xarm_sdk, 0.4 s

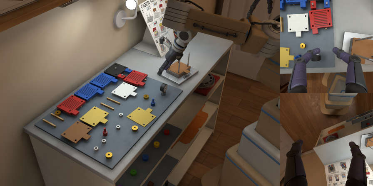R 387 -133 267, 0 0 -100, 0 100 0, 126, tips 0 -74 146, 0 74 147. L 421 394 106, 37 18 -91, 42 -91 -1, 34, tips 0 26 146, 0 -25 146. Base. Camera -495 1073 871, 67 -41 -62, -52 -85 0
right.set_servo_cartesian([386.7, -132.8, 267.1, -179.9, -0.1, 180.0])
right.set_gripper_position(850)
right.move_thumb(0.0, -74.4, 146.1)
right.move_index(0.0, 73.6, 146.7)
left.set_servo_cartesian([420.9, 393.7, 106.2, -179.3, -24.0, 24.7])
left.set_gripper_position(231)
left.move_thumb(0.0, 25.7, 146.1)
left.move_index(0.0, -25.2, 146.3)
base.move(0.0, 0.0, 0.0)

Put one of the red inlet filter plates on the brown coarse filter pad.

right.set_servo_cartesian([386.9, -133.0, 267.2, -179.9, -0.2, 180.0])
left.set_servo_cartesian([466.2, 462.0, 94.2, -180.1, -20.6, 28.4])
left.set_gripper_position(235)
left.move_thumb(0.0, 26.2, 145.7)
left.move_index(0.0, -26.0, 146.1)
base.move(-0.1, -0.2, 0.0)
